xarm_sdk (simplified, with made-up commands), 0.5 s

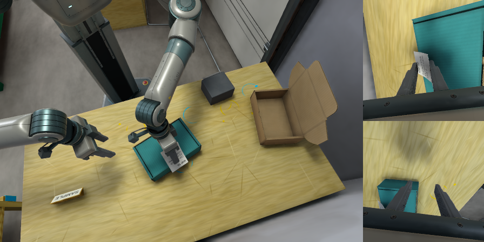R 516 -310 159, 5 17 -98, -97 26 0, 60. L 707 -162 101, 30 -7 -95, -93 22 -31, 30. Base. Camera 883 -245 836, -32 26 -91, 72 70 -5
right.set_servo_cartesian([516.4, -309.9, 158.5, -179.9, 10.0, -104.9])
right.set_gripper_position(396)
left.set_servo_cartesian([707.1, -161.8, 101.4, -162.1, 0.0, -103.2])
left.set_gripper_position(200)
base.move(0.0, 0.0, 0.0)

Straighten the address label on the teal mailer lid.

right.set_servo_cartesian([516.7, -310.8, 158.1, -179.9, 10.0, -104.9])
left.set_servo_cartesian([712.2, -152.8, 149.8, -161.9, 0.1, -103.2])
